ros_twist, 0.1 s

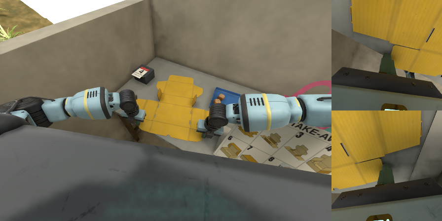R 389 -156 12, -1 -1 -100, -7 -100 1, 0. L 405 220 12, 0 0 -100, -7 -100 0, 0. Base. Camera 134 11 586, 55 9 -83, 16 -99 0

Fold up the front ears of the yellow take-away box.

right_twist: {linear: {x: 0.001, y: 0.010, z: 0.093}, angular: {x: 0.00, y: 0.00, z: 0.00}}
right_gripper: {position: 0.000}
left_twist: {linear: {x: -0.003, y: -0.018, z: 0.090}, angular: {x: 0.00, y: 0.00, z: 0.00}}
left_gripper: {position: 0.000}
cmd_vel: {linear: {x: 0.000, y: 0.000}, angular: {z: 0.00}}
